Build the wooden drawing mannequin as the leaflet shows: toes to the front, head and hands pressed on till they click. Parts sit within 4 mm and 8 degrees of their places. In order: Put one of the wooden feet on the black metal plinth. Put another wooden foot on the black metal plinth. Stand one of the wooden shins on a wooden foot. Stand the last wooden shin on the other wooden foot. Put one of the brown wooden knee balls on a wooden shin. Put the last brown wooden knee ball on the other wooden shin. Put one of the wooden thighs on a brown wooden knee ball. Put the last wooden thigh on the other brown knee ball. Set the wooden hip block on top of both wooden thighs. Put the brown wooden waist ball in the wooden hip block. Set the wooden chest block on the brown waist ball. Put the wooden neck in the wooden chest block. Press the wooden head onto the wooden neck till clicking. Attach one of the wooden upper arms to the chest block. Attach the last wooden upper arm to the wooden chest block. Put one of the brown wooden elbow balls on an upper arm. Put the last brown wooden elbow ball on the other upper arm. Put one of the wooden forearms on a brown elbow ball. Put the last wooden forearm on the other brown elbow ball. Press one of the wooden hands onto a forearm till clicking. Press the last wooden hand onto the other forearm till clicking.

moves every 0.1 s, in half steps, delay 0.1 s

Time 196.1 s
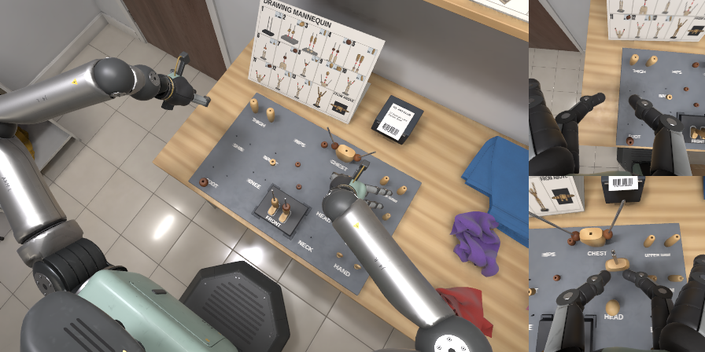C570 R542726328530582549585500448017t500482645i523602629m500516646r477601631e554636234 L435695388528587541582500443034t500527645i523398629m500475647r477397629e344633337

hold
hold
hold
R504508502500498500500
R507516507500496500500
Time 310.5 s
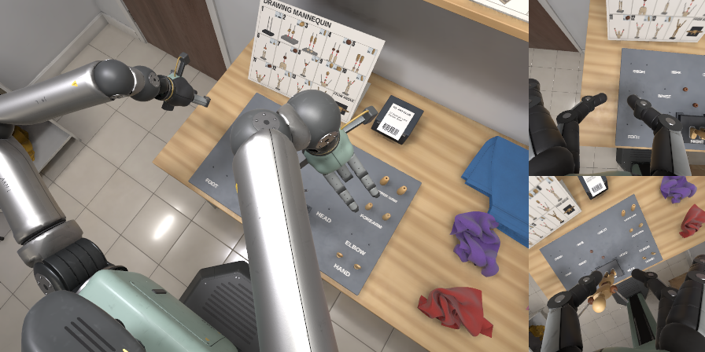C570 R523652317526595516558498418042t500469645i523603629m500529646r477602630e504587227 L435695388529587541582500443029t500525645i523398629m500478646r477398629e344631336

R566566501509476489500e599534485
R563582500507480493500e597544489
R559586498507484493500e589550492
R557588497508484494500e586558494
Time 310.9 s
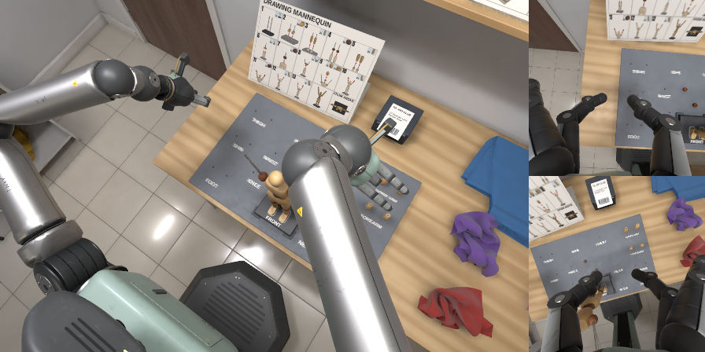C570 R537669318529592526570498429042t500469645i523603629m500529646r477602630e525596224 L435695388529587541582500443029t500525645i523398629m500478646r477398629e344632336

R555588499508484494500e578560493
R558590499508484494500e572560492
R559590498507484495500e572568492
R559590498507484495500e565568489
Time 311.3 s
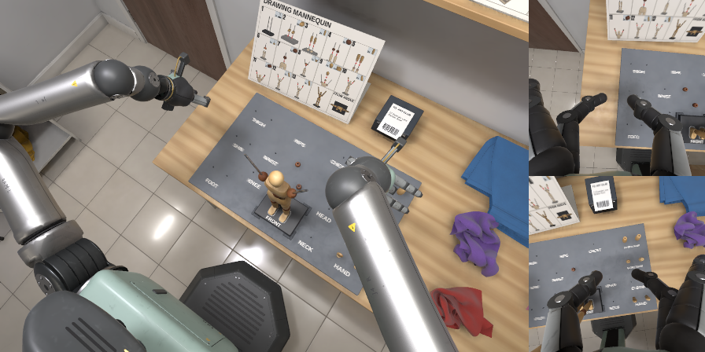C570 R548686319528590533577499437042t500469645i523603629m500529646r477602630e538606222 L435695388529587541582500443029t500525645i523398629m500478646r477398629e344632336

R558590499508486494500e561574487
R558588499508486494500e562582484
R557588497508484494500e558590479
R557588497509484496500e552592476
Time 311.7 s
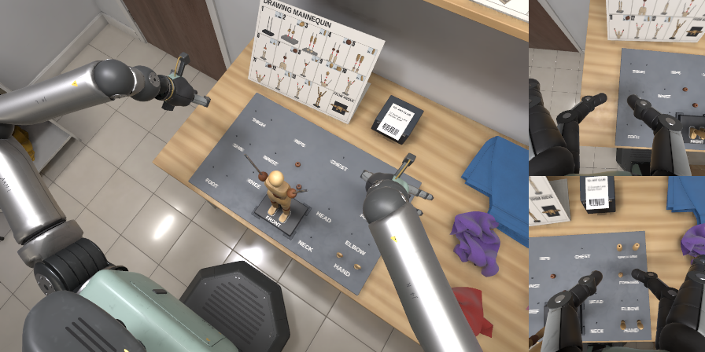C570 R562709319527587542585499448042t500469645i523603629m500529646r477602630e555627218 L435695388529587541582500443029t500525645i523398629m500478646r477398629e344632336

R558590499509484496500e543588475
R560588500509484496500
R559590498508484497500
R552578498508486497500
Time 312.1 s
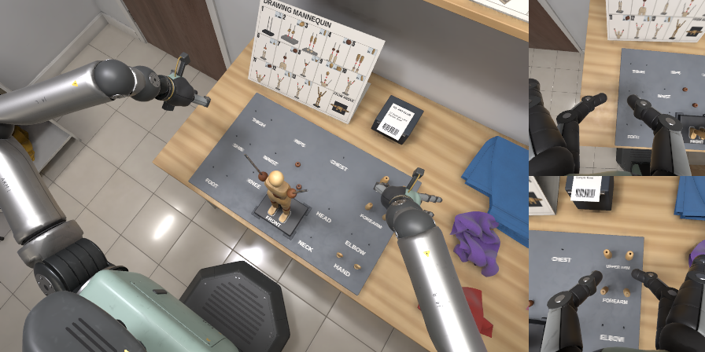C570 R574729320523584550591500459042t500469645i523603629m500529646r477602630e562643213 L435695388529587541582500443029t500525645i523398629m500478646r477398629e344632336

R546570500508488497500
R534550501508490497500
R520532498
R509516499502496499500
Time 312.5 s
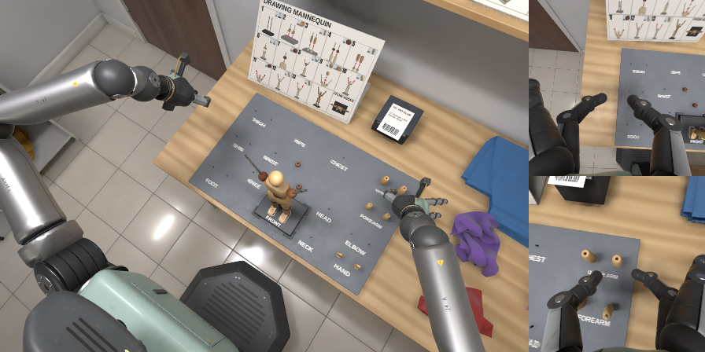C570 R582740320521581554594500465042t500469645i523603629m500529646r477602630e564650211 L436695388529587541582500443029t500525645i523398629m500478646r477398629e344632336

hold
hold
hold
hold
hold
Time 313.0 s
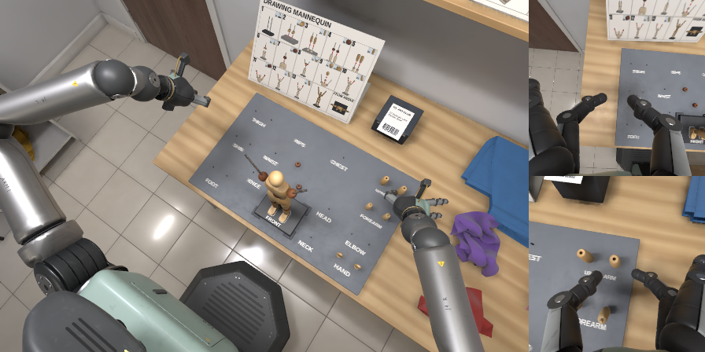C570 R583742320520581555594499466042t500469645i523603629m500529646r477602630e565652211 L435695388529587541582500443029t500525645i523398629m500478646r477398629e344631336

hold
R497496499
hold
R497498499
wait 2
R499504503t500503500m500499501
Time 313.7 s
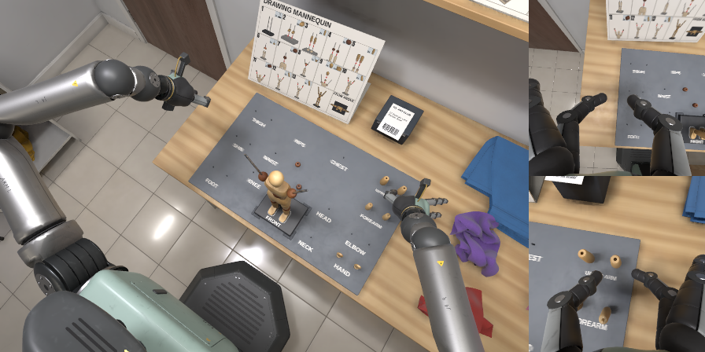C570 R582742320520581555594500466042t500469645i523603629m500529646r477602630e564651211 L435695388529587541582500443029t500525645i523398629m500478646r477398629e344631336

R501512509t500505500m500496501
R503520515501500502500
R504522517t500503499m500497499
R506524515t500509498i500498502m500488497r500498501
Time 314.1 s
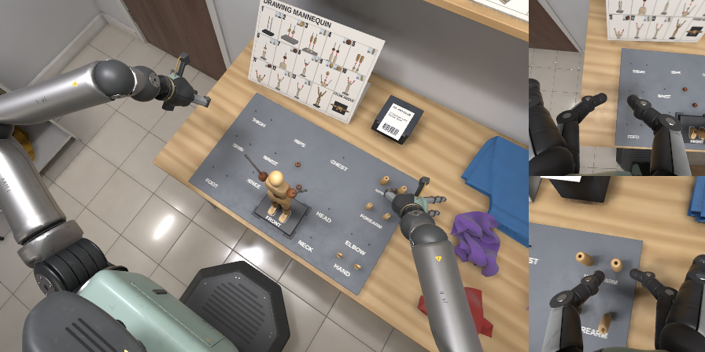C570 R583746324519581555594500466035t500473645i523603629m500526647r477602630e564654215 L435695388529587541582500443029t500525645i523398629m500478646r477398629e344631336

R507524517502500499500t500501500i500500499m500498500r500500499
R505520514r500501499
R503514508
R501506504i500504496
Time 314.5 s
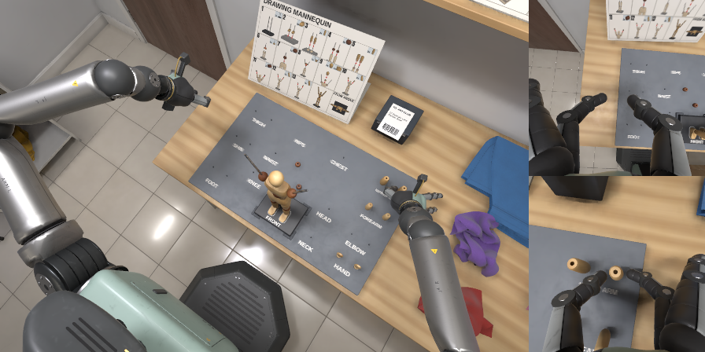C570 R584751327520581556594500466030t500475645i523599632m500523647r477603629e564657219 L435695388529587541582500443029t500525645i523398629m500478646r477398629e344631336

Ri500504496
Ri500504496
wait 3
R501498497i500504496
hold
hold
Ri500504496
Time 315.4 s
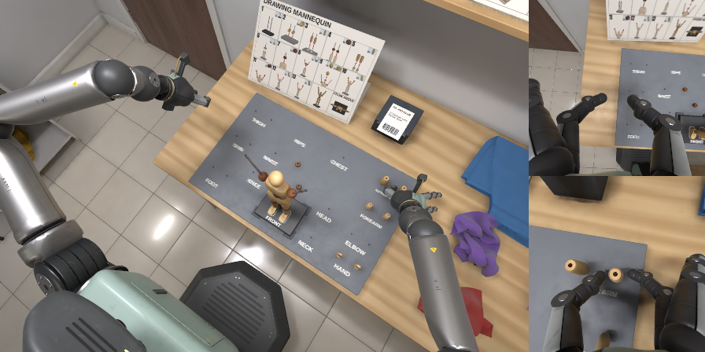C570 R584751327520581556594500466031t500475645i523598633m500524647r477603629e564657220 L435695388529587541582500443029t500525645i523398629m500478646r477398629e344631336

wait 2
Rt500504500m500496500
Rt500505500m500495500
Rt500505500m500495500
Rt500505500m500494500
Rt500505500m500495500
Rt500505500m500494500
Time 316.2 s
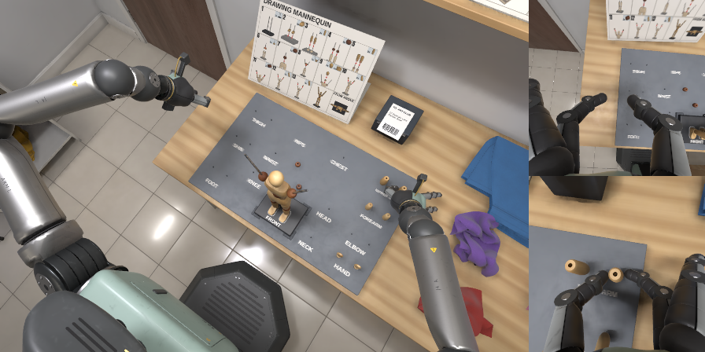C570 R584751327520581556594500466020t500480645i523598633m500518647r477603629e564657220 L435695388529587541582500443029t500525645i523398629m500478646r477398629e344631336

Rt500502499m500496498
Rt500506497i500503498m500489495r500496503
Rt500511495i500499501m500482492r500494505
Rt500513495i500496503m500481492r500494505
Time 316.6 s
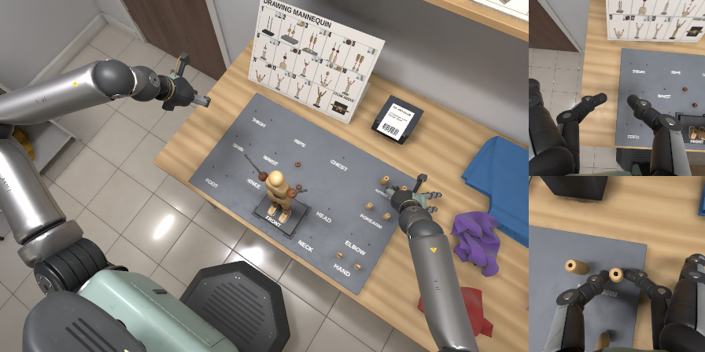C570 R584751327520581556594500466017t500481645i523598633m500516647r477602630e564657220 L435695388529587541582500443029t500525645i523398629m500478646r477398629e344631336

Ri500493506r500494505
Ri500493505r500494505
Ri500494504r500493505
Rr500493504
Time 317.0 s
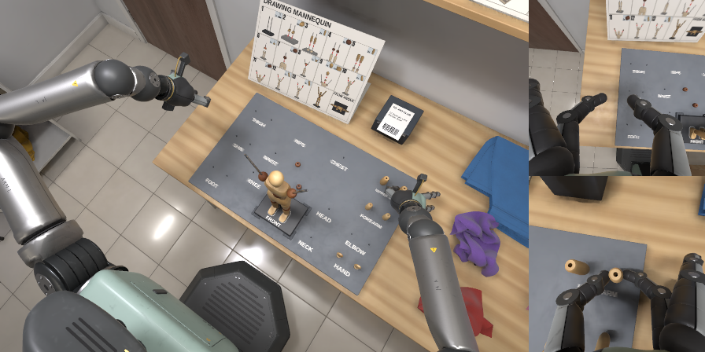C570 R584751327520581556594500466015t500482645i523593637m500515646r477595636e564657220 L435695388529587541582500443029t500525645i523398629m500478646r477398629e344631336

R499492498r500493504
R499482498i500502498r500493504
R494464495500498500500r500493504
R484446491503494501500r500493504
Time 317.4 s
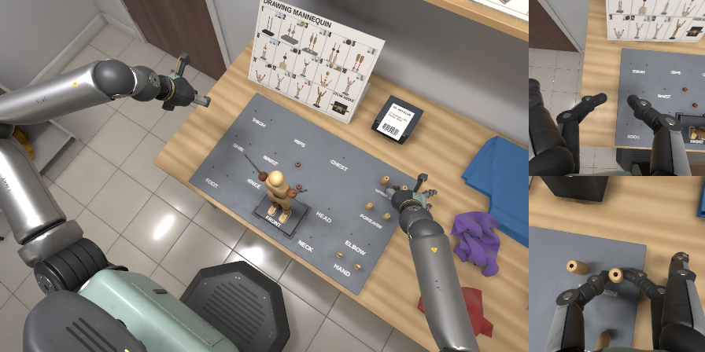C570 R584749327520581556594500466015t500482645i523584643m500515646r477586641e564655218 L435695388529587541582500443029t500525645i523398629m500478646r477398629e344631336

R470428484506488501500
R454420476508482502500e502468447
R442416472509478503500e501470438
R438416470509478503500e500478437
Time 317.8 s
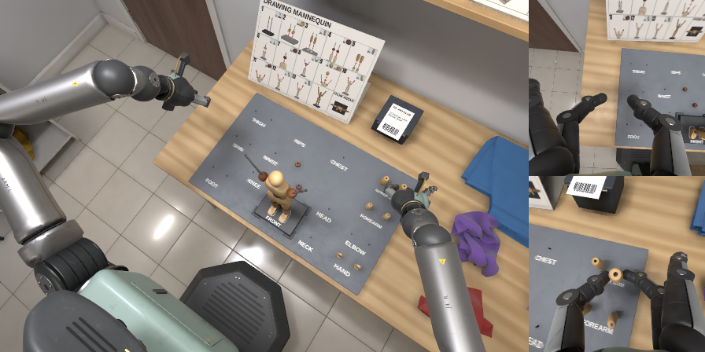C570 R577733323513578561597502476015t500482645i523584643m500515646r477580645e564648206 L435695388529587541582500443029t500525645i523398629m500478646r477398629e344632336

R438416470509476503500e498482438
R438416470511476505500
R438416470509478506500
R438416470508480504500
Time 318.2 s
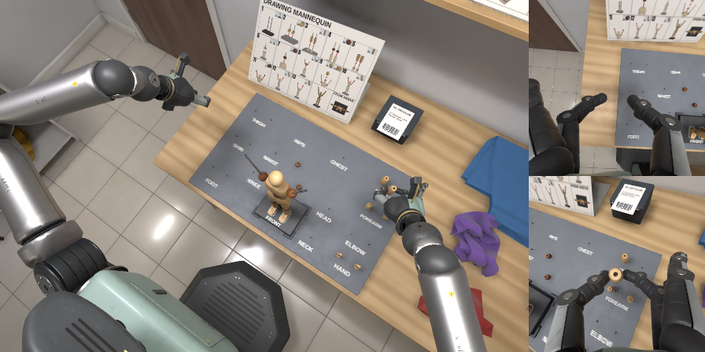C570 R563715317500573568600506493015t500482645i523584643m500515646r477580645e564646192 L435695388529587541582500443029t500525645i523398629m500478646r477398629e344631336

R438414470508480504500
R435414469506480505500
R436416471506482505500
R436416471506482505500e490486471
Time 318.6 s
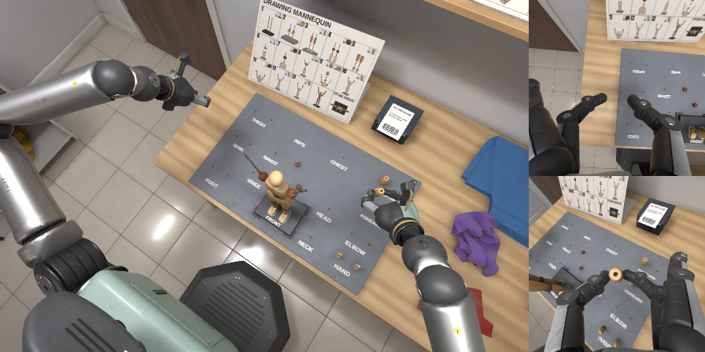C570 R549697311488569571599509508015t500482645i523584643m500515646r477580645e562644182 L435695388529587541582500443029t500525645i523398629m500478646r477398629e344631336

R436416471506480505500e489484474
R436416471507480507500
R438414470506480508500
R439416472506478508500
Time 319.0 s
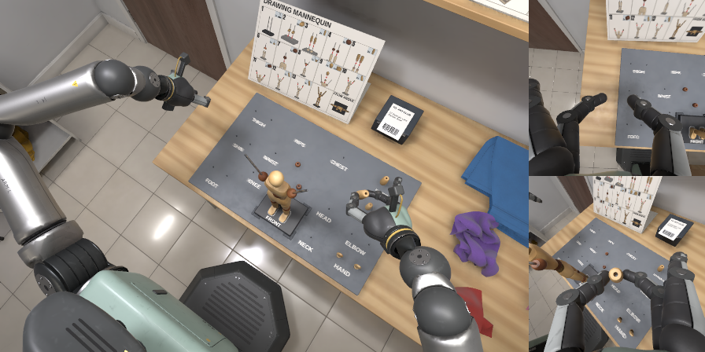C570 R535678304475564572597513522015t500482645i523584643m500515646r477580645e560642176 L435695388529587541582500443029t500525645i523398629m500478646r477398629e344632336

R439416472507478507500
R439416472507476507500
R442422472506478508500
R447434476506480508500e495486496
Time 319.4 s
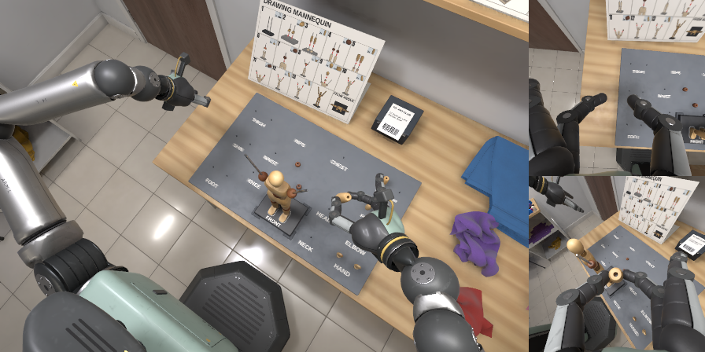C570 R524662299462560570592516537015t500482645i523584643m500515646r477580645e559641174 L435695388529587541582500443029t500525645i523398629m500478646r477398629e344632336

R457458484505486507500
R471488493502492503500
R483506500501496502500
R493506500501498502500
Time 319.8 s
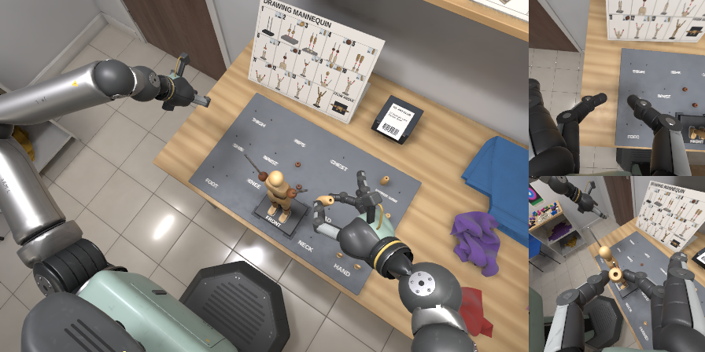C570 R514653295452556567587518546015t500482645i523584643m500515646r477580645e558640173 L435695388529587541582500443029t500525645i523398629m500478646r477398629e344631336

hold
hold
R499498498
R497498502
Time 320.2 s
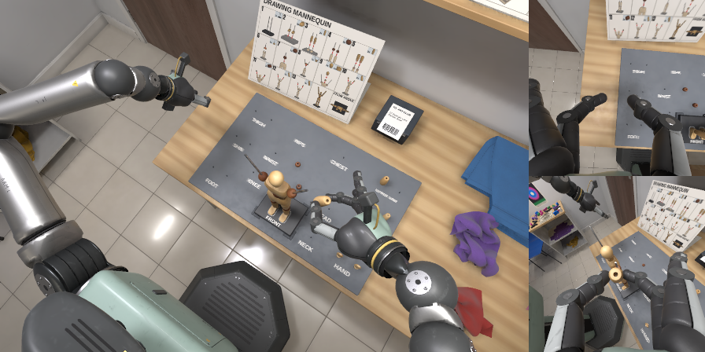C570 R514654296451556567586519547015t500482645i523584643m500515646r477580645e559640173 L435695388529587541582500443029t500525645i523398629m500478646r477398629e344631336

R494496509
R490496514
R485496517
R485496517503500501500
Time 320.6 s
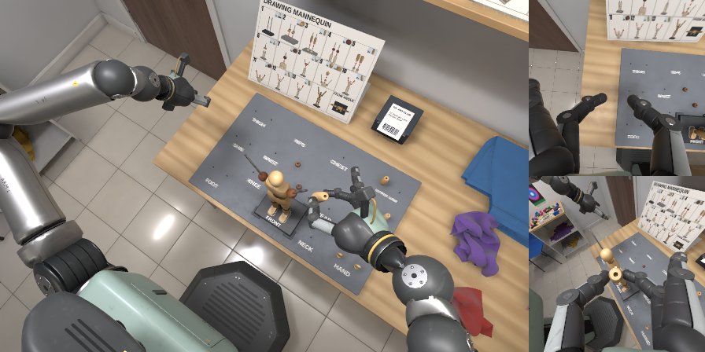C570 R512654299451556567586519547015t500482645i523584643m500515646r477580645e559638176 L435695388529587541582500443029t500525645i523398629m500478646r477398629e344631336

R487496516503502501500
R489500512
R490506507
R494510502
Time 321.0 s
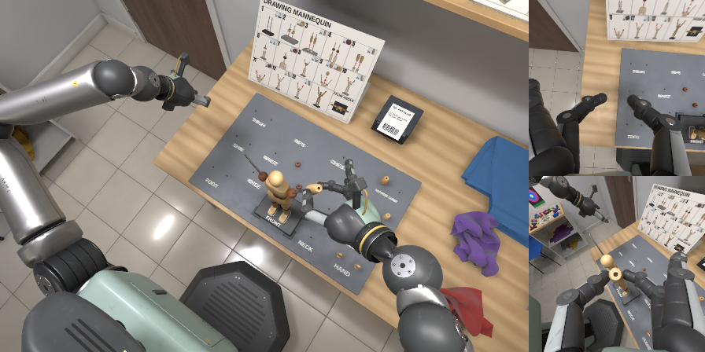C570 R510654302451555568586519547015t500482645i523584643m500515646r477580645e559637178 L435695388529587541582500443029t500525645i523398629m500478646r477398629e344631336

R496510501
R494514502
R492522503
R487532506
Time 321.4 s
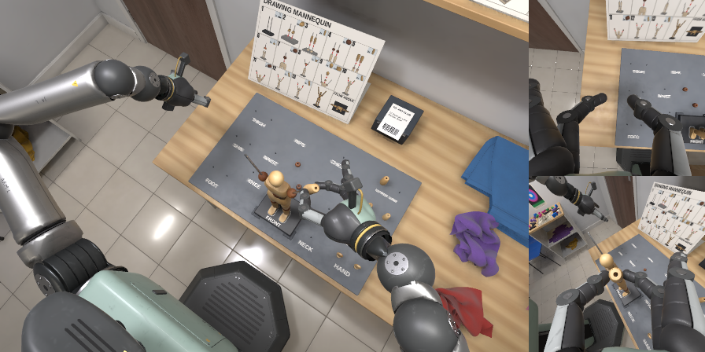C570 R508658303451555568586519547015t500482645i523584643m500515646r477580645e559638179 L435695388529587541582500443029t500525645i523398629m500478646r477398629e344631336

R481546508
R481556511e505506511
R481560511
R482550510
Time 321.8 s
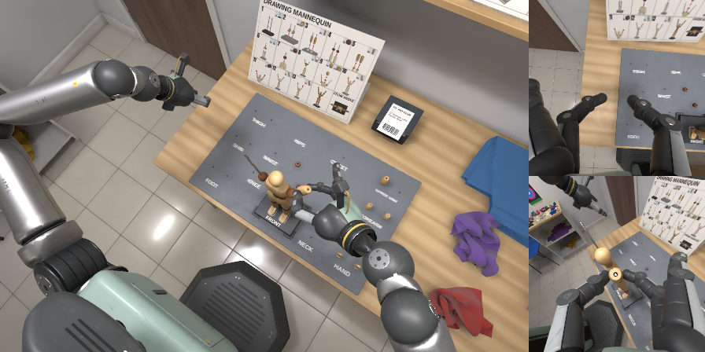C570 R505669305451555568586519547015t500482645i523584643m500515646r477580645e561639182 L435695388529587541582500443029t500525645i523398629m500478646r477398629e344632336

R485540506
R489526502
R493518500
R496510501
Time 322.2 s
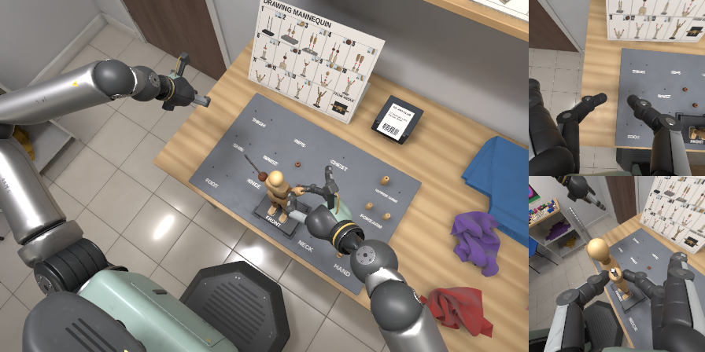C570 R502676307451555568586519547015t500482645i523584643m500515646r477580645e561641184 L435695388529587541582500443029t500525645i523398629m500478646r477398629e344632336

hold
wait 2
Rt500507498i500503498m500491497
Rt500501500i500501500m500499500
Rt500499500m500501500
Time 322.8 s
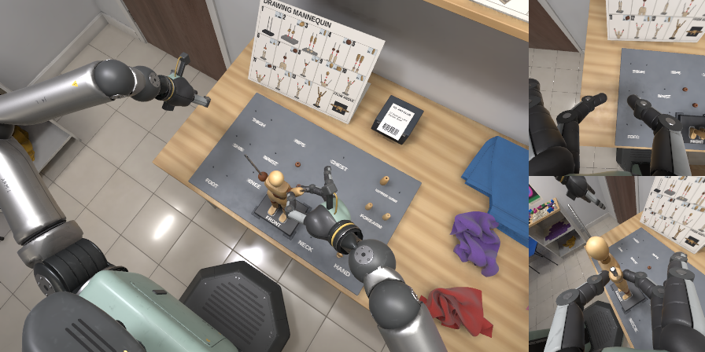C570 R502677307451555568586519547016t500482645i523583644m500515646r477580645e562641184 L435695388529587541582500443029t500525645i523398629m500478646r477398629e344632336

hold
Rt500499500m500500499
Rt500499500m500501500r500501499
Rt500495500i500503498m500505500r500504498
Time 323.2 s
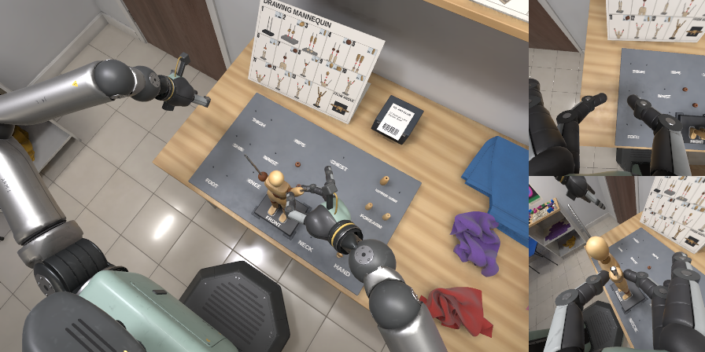C570 R502677307451555568586519547019t500480645i523584643m500517646r477580645e562641184 L435695388529587541582500443029t500525645i523398629m500478646r477398629e344632336

Rt500495500m500506500
Ri500506497m500504500r500507497
Rt500499500i500510493r500512492
Ri500510493r500511492
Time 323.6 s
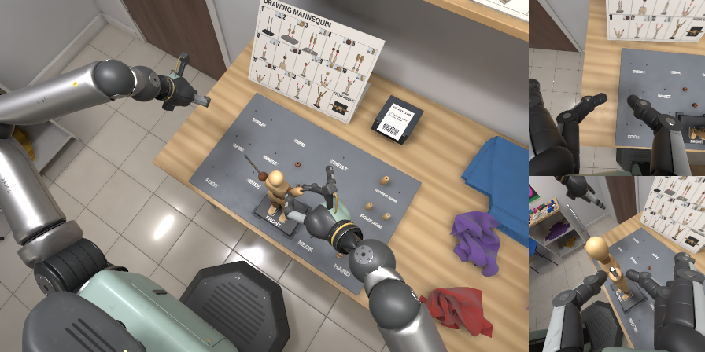C570 R502677307451555568586519547029t500476645i523589640m500522646r477586642e562641184 L435695388529587541582500443029t500525645i523398629m500478646r477398629e344632336

Ri500505496r500509494
Ri500504497r500510492
Ri500505496r500508494
R502498492i500507494
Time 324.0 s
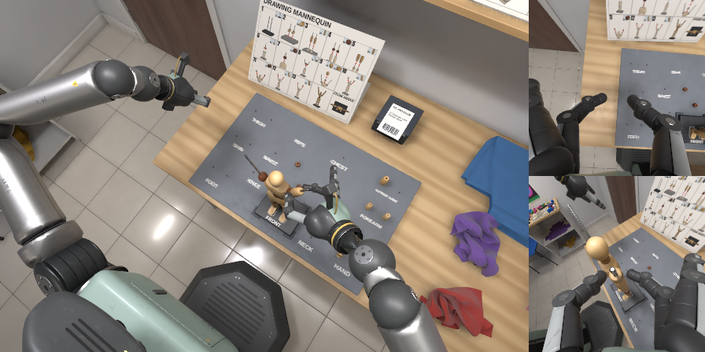C570 R502677307451555568586519547028t500476645i523596635m500522646r477598633e562641184 L435695388529587541582500443029t500525645i523398629m500478646r477398629e344632336

R506494484r500503497
R517490471
R530488460499504498500i500503497
R545494457497512495500r500504496
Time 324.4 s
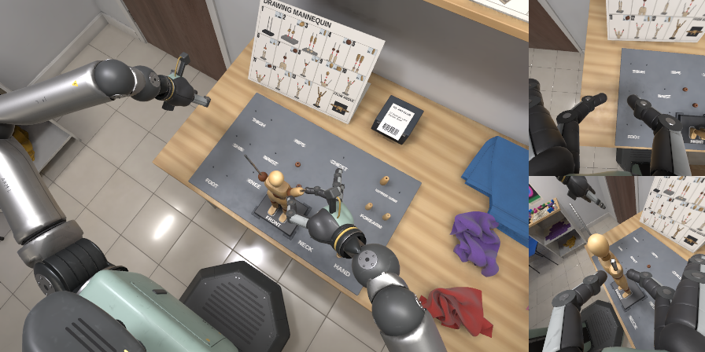C570 R505676303452555568587519546028t500476645i523600632m500522646r477599632e561644178 L435695388529587541582500443029t500525645i523398629m500478646r477398629e344632336

R562508467492520491500i500504497r500504496
R570518478489528491500r500504496e493502476
R573522486489532491500i500503497r500504496
R574522488488534489500i500501499r500504496
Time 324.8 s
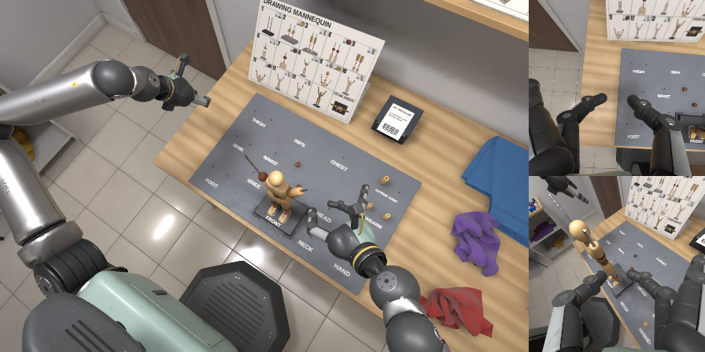C570 R519678297467561572594516530028t500476645i523602629m500522646r477599632e559647171 L435695388529587541582500443029t500525645i523398629m500478646r477398629e344632336

R573522486486534490500r500504496
R573522486484534491500
R571524487485534493500
R572524489485534493500
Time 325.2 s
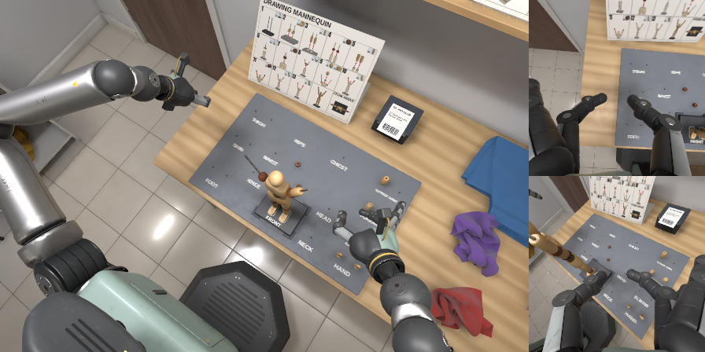C570 R536683294489570571599511504028t500476645i523603629m500522646r477599633e559646171 L435695388529587541582500443029t500525645i523398629m500478646r477398629e344632336

R574524488484534494500r500504496e501478519
R571522487485534496500e499474523
R572522489485534496500
R572522489483534497500
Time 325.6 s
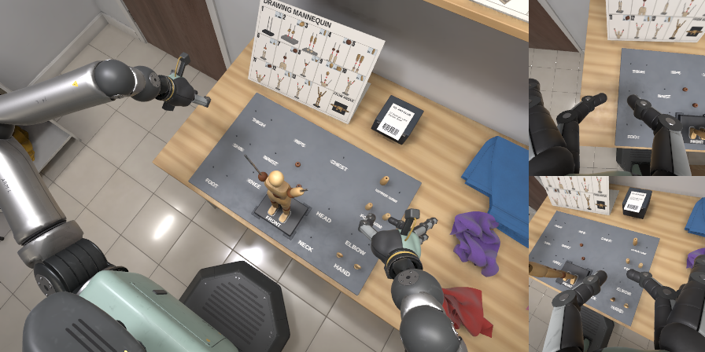C570 R553689292509577563597507478028t500476645i523603629m500522646r477598633e559642175 L435695388529587541582500443029t500525645i523398629m500478646r477398629e344632336

R572524489483534500500r500504496
R570522488484534499500
R568522489486532500500
R555516491488526501500
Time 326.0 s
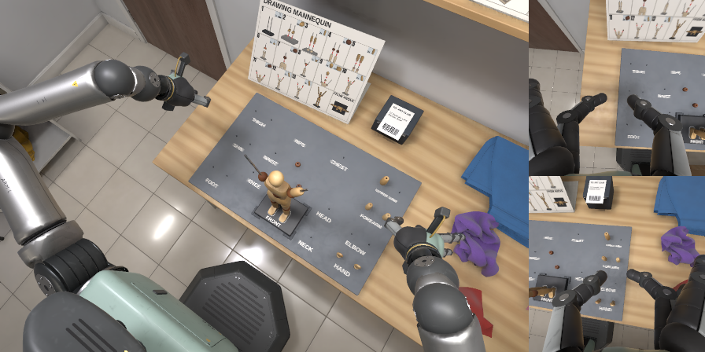C570 R570694290524584549589502454028t500476645i523603629m500522646r477598633e560638182 L436695388529587541582500443029t500525645i523398629m500478646r477398629e344632336

R536510492493518500500r500504496
R518504495496510498500r500506494
R505500497499504498500
R499498498500502500500
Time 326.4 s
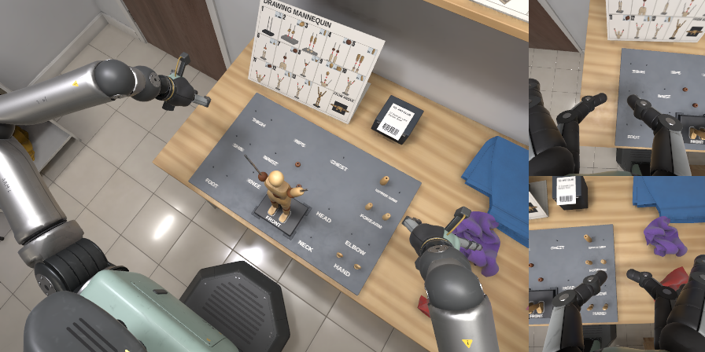C570 R577697289528586541583500444028t500476645i523603629m500522646r477598633e560637185 L436695388529587541582500443029t500525645i523398629m500478646r477398629e344632336

Rr500504496e498490504
hold
hold
hold
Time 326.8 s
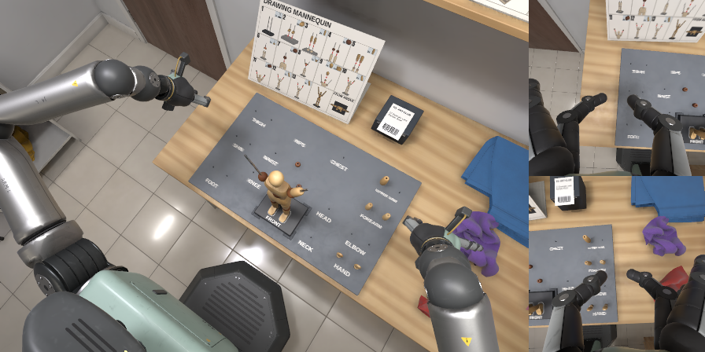C570 R577697289529587541582500443028t500476645i523603629m500522646r477599633e560635186 L435695388529587541582500443029t500525645i523398629m500478646r477398629e344631336

hold
Rr500504496 B501500500
B508500500
B520499500
B529498500
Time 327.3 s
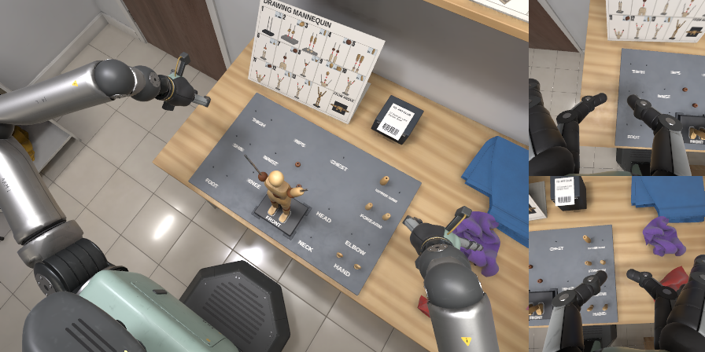C570 R578696290529586542582500443028t500476645i523603629m500522646r477598633e562635189 L436694389529586542582500443029t500525645i523398629m500478646r477398629e346631339

Rr500504496 B528498500
B517499500
hold
hold
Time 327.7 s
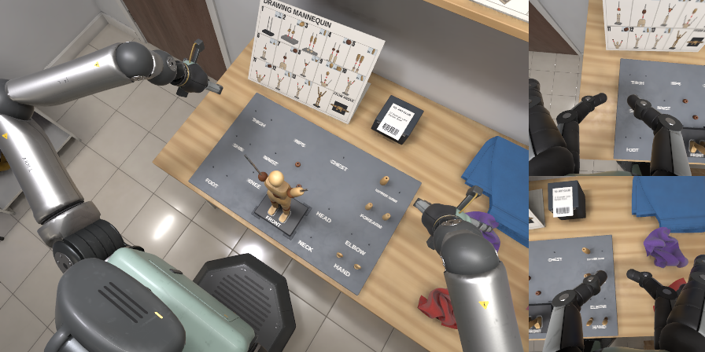C570 R586698300528587540582500443028t500476645i523603629m500522646r477598633e567635195 L444696399528587540582500443029t500525645i523398629m500478646r477398629e352631346

Rr500504496
hold
hold
hold
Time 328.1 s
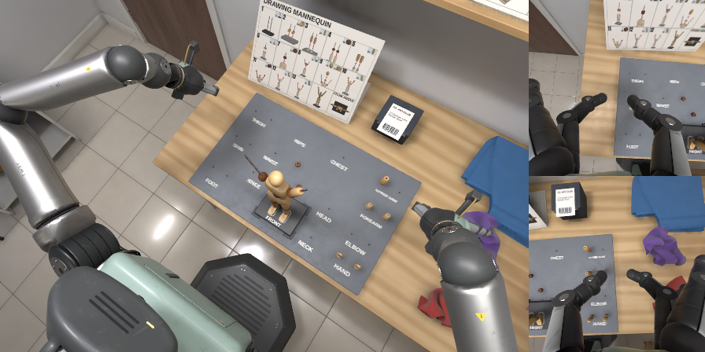C570 R583696297529586541582500443028t500476645i523603629m500522646r477598633e567635195 L442694397529586541582500443029t500525645i523398629m500478646r477398629e351631345

Rr500504496
hold
hold
R497500499t500499500m500501500
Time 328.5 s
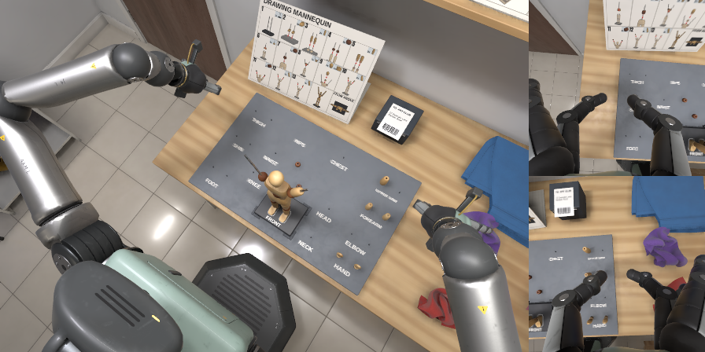C570 R584697298529587541582500443028t500476645i523603629m500522646r477598634e567635195 L442695397529587541582500443029t500525645i523398629m500478646r477398629e351632345

R497508507500498500500t500498500m500502500
R495518513r500504496
R489534522502494499500
R482550534503490498500
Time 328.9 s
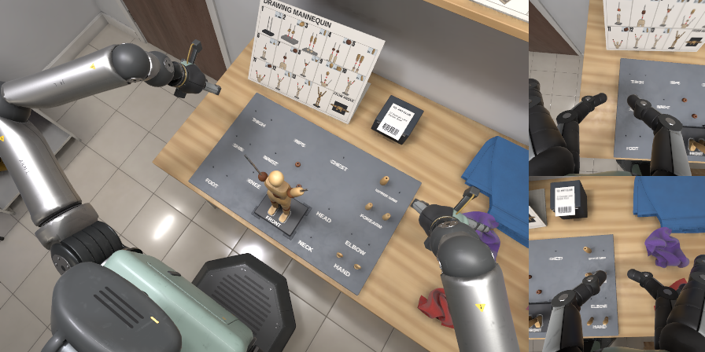C570 R583699299528587541583500444031t500475645i523603629m500523646r477597634e567636196 L443695397529587541582500443029t500525645i523398629m500478646r477398629e351631345

R477566545505488497500
R474578554505488497500
R474582557506486498500r500504497e510520549
R474582557508486497500e508522550
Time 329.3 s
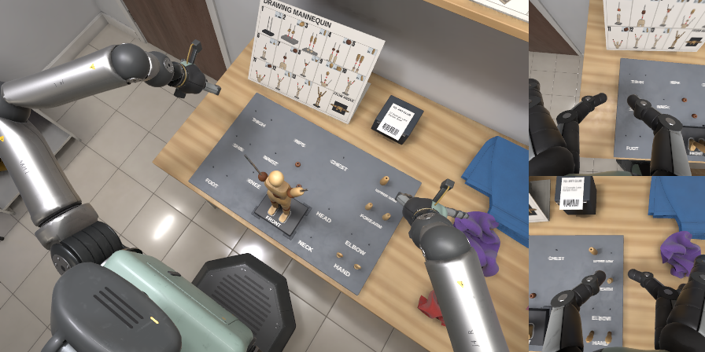C570 R578715311526585546588499452032t500474645i523603629m500524646r477597634e570640206 L442695397529587541582500443029t500525645i523398629m500478646r477398629e351631345

R473582555508486497500
R474580554508486497500r500504496
R478572549506488498500
R480560541505488497500r500504497
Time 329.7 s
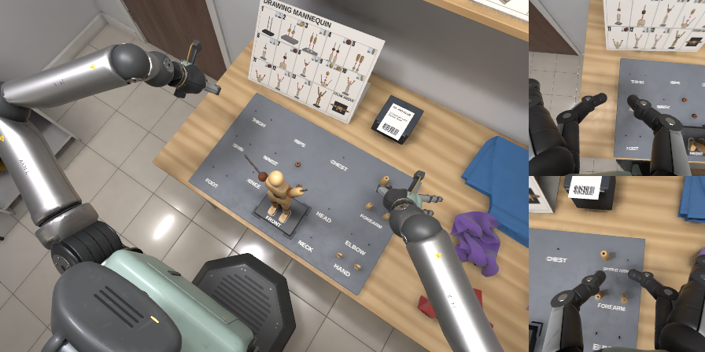C570 R572733323522582552592500462032t500474645i523603629m500524646r477600632e571647218 L442695397529587541582500443029t500525645i523398629m500478646r477398629e351631345

R486540529503492498500
R491522516503496501500
R495508506503498501500r500501499
hold
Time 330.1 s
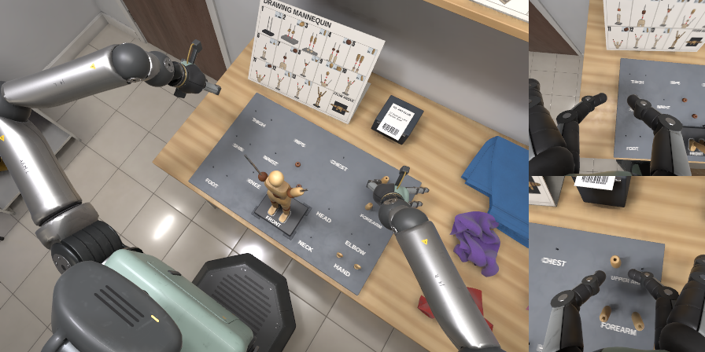C570 R570741329520581555594500466032t500474645i523603629m500524646r477602629e571650222 L442695397529587541582500443029t500525645i523398629m500478646r477398629e351631345

hold
hold
R501506502
R505514507
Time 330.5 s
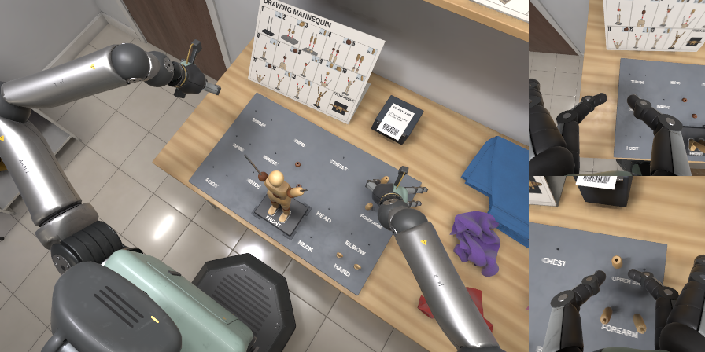C570 R570741329520581555594500466032t500474645i523603629m500524646r477602629e571650222 L442695397529587541582500443029t500525645i523398629m500478646r477398629e351632345

R505520511
R506524515
R507526517
R506524515
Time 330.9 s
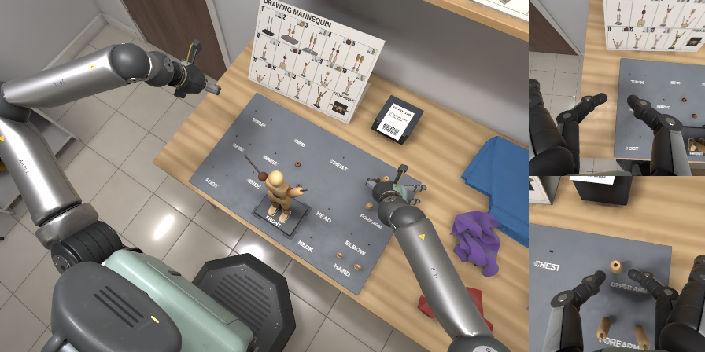C570 R571747333520581555594500466032t500474645i523603629m500524646r477602629e571653227 L442695397529587541582500443029t500525645i523398629m500478646r477398629e351631345

R505520511
R504514509
R501506504
R500500500
